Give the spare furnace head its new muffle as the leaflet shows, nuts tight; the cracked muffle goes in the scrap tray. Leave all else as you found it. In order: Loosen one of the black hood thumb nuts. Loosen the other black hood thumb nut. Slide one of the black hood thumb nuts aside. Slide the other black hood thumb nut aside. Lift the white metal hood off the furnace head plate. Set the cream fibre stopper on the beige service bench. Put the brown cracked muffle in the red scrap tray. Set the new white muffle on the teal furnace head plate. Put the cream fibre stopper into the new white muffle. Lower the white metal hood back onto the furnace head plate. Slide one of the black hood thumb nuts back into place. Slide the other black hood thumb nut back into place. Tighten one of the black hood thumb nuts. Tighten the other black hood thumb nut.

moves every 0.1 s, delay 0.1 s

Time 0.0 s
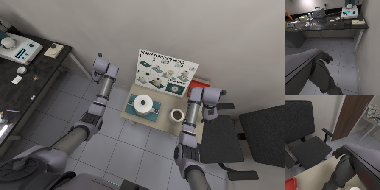C569 R606678296517594531532525408096t515488623i526605624m505606625r484606622l460602603e551641235 L428677364520590538593470523096t515512623i526395624m505394625r484394622l460398603e438641271

hold
R500497500 L500497500
R500491500e500491500 L500491500e500491500
R500483500e500482500 L500483500e500482500
R500477501e500478500 L500477501e500478500
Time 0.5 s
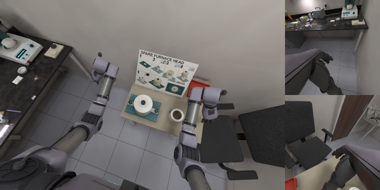C569 R606677296517594531532525408096t515488623i526605624m505606625r484606622l460602603e551642235 L428677364520590538593470523096t515512623i526395624m505394625r484394622l460398603e438642271

R500476500e500479501 L500475500e500479501
R500477500e500479501 L500477500e500479501
R500478500e500479500 L500478500e500479500
R500479500e500479500 L500480500e500479500
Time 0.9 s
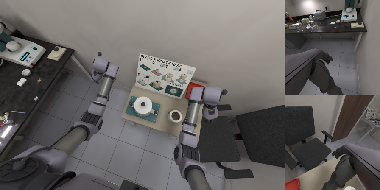C569 R606676296517593531532525408096t515488623i526605624m505606625r484606622l460602603e551642236 L428676364520590538593470523096t515512623i526395624m505394625r484394622l460398603e438642271

R500481500e500480500 L500481500e500480500
R500485500e500480499 L500485500e500480499
R500493500e500487499 L500492500e500487499
hold
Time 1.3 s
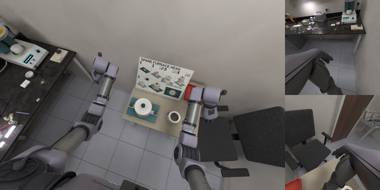C569 R606677296517593531532525408096t515488623i526605624m505606625r484606622l460602603e551642235 L428677364520590538592470523096t515512623i526395624m505394625r484394622l460398603e438641271

R500500499
hold
hold
L500500500
hold
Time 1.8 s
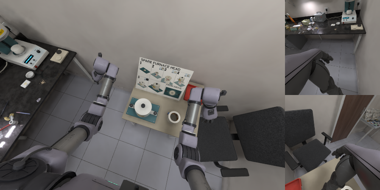C569 R606678296517594531532525408096t515488623i526605624m505606625r484606622l460602603e551641235 L428677364520590538593470523096t515512623i526395624m505394625r484394622l460398603e438641271

Lr501516501l501505502
Lr504544492l506528506
Lr505562465l512557491
Lr503549448l511558462
Lr501523456l506534453
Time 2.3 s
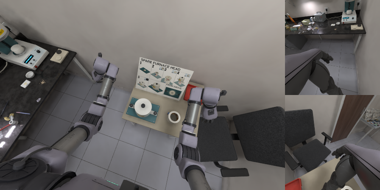C569 R606678296517594531532525408096t515488623i526605624m505606625r484606622l460602603e551641235 L428678364520590538593470523096t515512623i526395624m505394625r489449602l470442604e438641271

Ll501509468
Lr500501493l500499487
Lr500499496l500500495
Lr500499497
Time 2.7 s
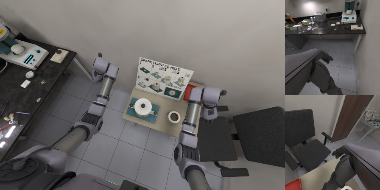C569 R606678296517594531532525408096t515488623i526605624m505606625r484606622l460602603e551641235 L428678364520590538593470523096t515512623i526395624m505394625r489461568l473463562e438641271

Rr501484501l501495502
Rr504456492l506472506
Rr505438465l512443491
Rr503451447l511442462
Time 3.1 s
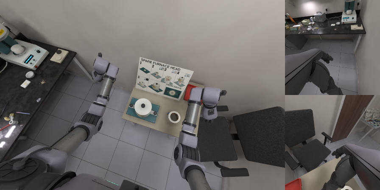C569 R606678296517594531532525408096t515488623i526605624m505606625r487576620l464585609e551641235 L428677364520590538593470523096t515512623i526395624m505394625r489460566l473462559e438641271

Rl506466453
Rl501491468
Rr500499494l500501487
Rr500501496l500500495
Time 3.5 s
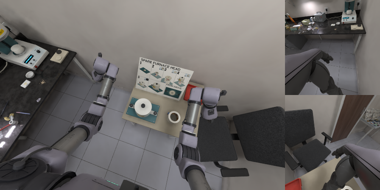C569 R606678296517594531532525408096t515488623i526605624m505606625r489539570l473537564e551641235 L428677364520590538593470523096t515512623i526395624m505394625r489460566l473462559e438641271

hold
L499500502502501500500
L498500504504501501500
L497501505506502501500
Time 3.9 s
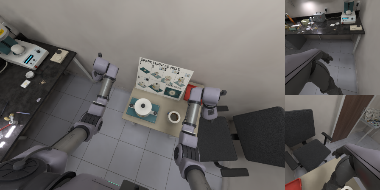C569 R606678296517594531532525408096t515488623i526605624m505606625r489540566l473538559e551641235 L428677365520590540593470522096t515512623i526395624m505394625r489460566l473462559e437641270

L497501506509503502500
L496500508511504502500
L496498510513505502500
L496495511516506503500
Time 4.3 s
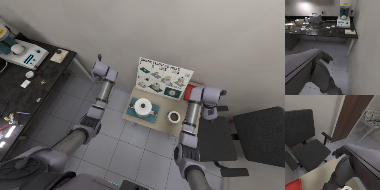C569 R606678296517594531532525408096t515488623i526605624m505606625r489540566l473538559e551641235 L426677368520584551595470513096t515512623i526395624m505394625r489460566l473462559e436643267

L498492511517508503500
L500488511519510504500
L502483511521512505500
L506479510522514505500
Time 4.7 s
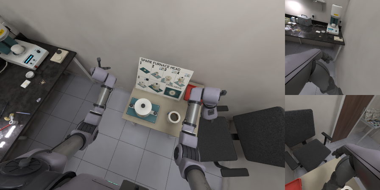C569 R606678296517594531532525408096t515488623i526605624m505606625r489540566l473538559e551641235 L425673373522571566596474496096t515512623i526395624m505394625r489460566l473462559e432645260

L510474508523516506500
L516470505523518507500
L523469499523520507500
L530469493522523507500
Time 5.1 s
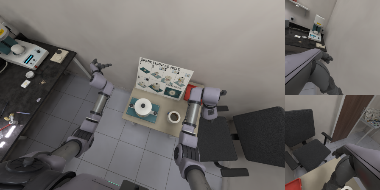C569 R606678296517594531532525408096t515488623i526605624m505606625r489540566l473538559e551641235 L432660378536547580592492463096t515512623i526395624m505394625r489460566l473462559e427648251

L536471485521527507500
L541474477520528507500
L546477469518530508500
L550482462517533510500
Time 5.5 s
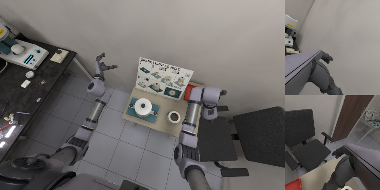C569 R606678296517594531532525408096t515488623i526605624m505606625r489540566l473538559e551641235 L450647370563529572570519431096t515512623i526395624m505394625r489460566l473462559e421649242

L551486460516533513500
L551491457515534517500
L549501456513535521500
L544512456511534525500
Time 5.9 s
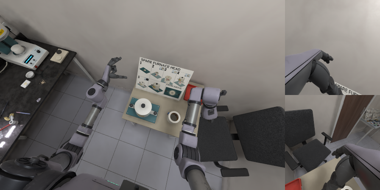C569 R606678296517594531532525408096t515488623i526605624m505606625r489540566l473538559e551641235 L473642351584533542524547415096t515512623i526394624m505394625r489460566l473462559e416648235

L535524456509533526500
L524532457506532526500
L514538459503529526500
L504541461500527527500
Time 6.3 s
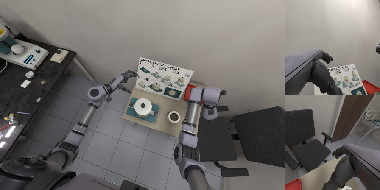C569 R606678296517594531532525408096t515488623i526605624m505606625r489540566l473538559e551641235 L486652333580559512470556422096t515512623i526394624m505394625r489460566l473462559e411646236

L495541464498524526500
L488539468497521524500
L483535473496518521500
L480530477495516520500
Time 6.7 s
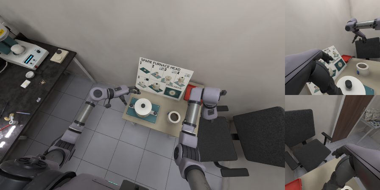C569 R606678296517594531532525408096t515488623i526605624m505606625r489540566l473538559e551641235 L483673314548586484424531442096t515512623i526394624m505394625r489460566l473462559e407645238

L480525481495513518500
L482520485496510515500
L484515488496507512500
L488509492497505508500
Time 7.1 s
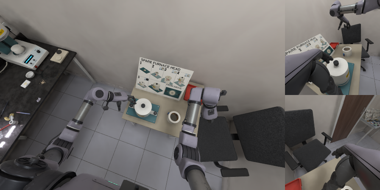C569 R606678296517594531532525408096t515488623i526605624m505606625r489540566l473538559e551641235 L474684305521594472411507456096t515512623i526394624m505394625r489460566l473462559e405644240

L492506495498503505500
L497503498499502503500
hold
L500500500500500500500
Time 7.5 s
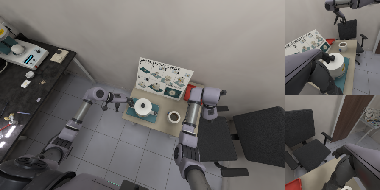C569 R606678296517594531532525408096t515488623i526605624m505606625r489540566l473538559e551641235 L470686303514594469409500460096t515512623i526394624m505394625r489460566l473462559e404643241

hold
L500500500
R501500500
R503501499501500498500
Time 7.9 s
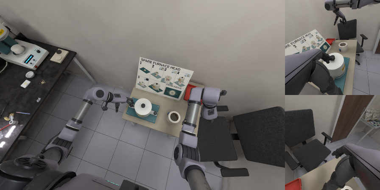C569 R606678296517594531532525408096t515488623i526605624m505606625r489540566l473538559e551641235 L470686303514594469409500459096t515512623i526394624m505394625r489460566l473462559e404643241

R506502497501500496500
R509504495502500494500
R513505493503499491500
R516505491504498488500
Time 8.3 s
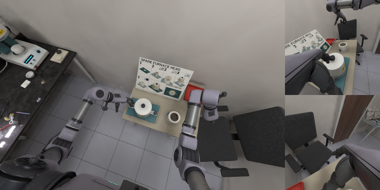C569 R610679295524591534534525409096t515488623i526605624m505606625r489540566l473538559e551642233 L471686303514594469409500459096t515512623i526394624m505394625r489460566l473462559e404643241

R519505490505498486500
R520503489505497484500
R521501488505495481500
R520499487506492480500
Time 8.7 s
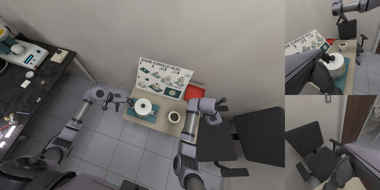C569 R618680291539583540541523412096t515488623i526605624m505606625r489540566l473538559e551646224 L471686303514594469409500459096t515512623i526394624m505394625r489460566l473462559e404643241

R518496488506489479500
R514493489506486478500
R507490494505483478500
R501486501505479478500
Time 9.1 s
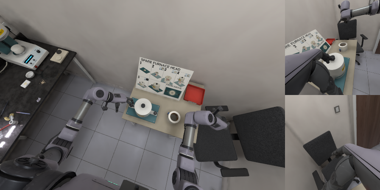C569 R627677286555562556564513424096t515488623i526605624m505606625r489540566l473538559e549650209 L471686303514594469409500459096t515512623i526394624m505394625r489460566l473462559e404643241

R494481511505475480500
R488476523504471481500
R482472534503468481500
R475469541502466482500
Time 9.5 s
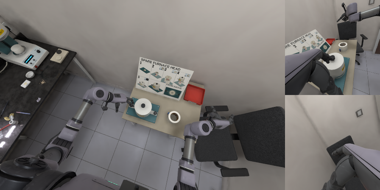C569 R623667294543542580589493455096t515488623i526605624m505606625r489540566l473538559e549651195 L470686303514594469409500459096t515512623i526394624m505394625r489460566l473462559e404643241

R468470542500465482500
R461474539498464482500
R455479534497463481500
R450486527495464481500
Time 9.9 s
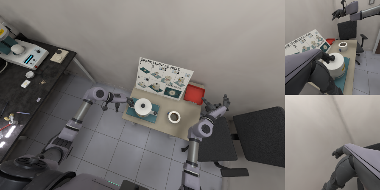C569 R606655313508536593594467505096t515488623i526606624m505606625r489540566l473538559e553651191 L470686303514594469409500459096t515512623i526394624m505394625r489460566l473462559e404643241

R447494519493464482500
R446501510491464483500
R447508502490465482500
R451514494489466483500
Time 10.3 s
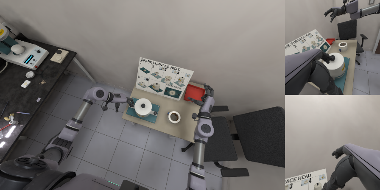C569 R581655319472550582565448554096t515488623i526606624m505606625r489540566l473538559e559650190 L471686303514594469409500459096t515512623i526394624m505394625r489460566l473462559e404643241

R456519487488468485500
R462523481486470486500
R468525476486471486500
R474526472486473487500
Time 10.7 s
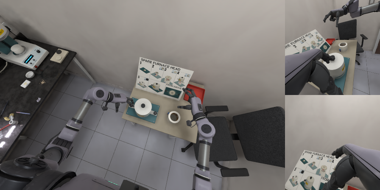C569 R564663313456570557526449582096t515488623i526606624m505606625r489540566l473538559e564649188 L471686303514594469409500459096t515512623i526394624m505394625r489460566l473462559e404643241

R481525470485476488500
R486524468485477489500
R491521468486480491500
R495519469487482492500
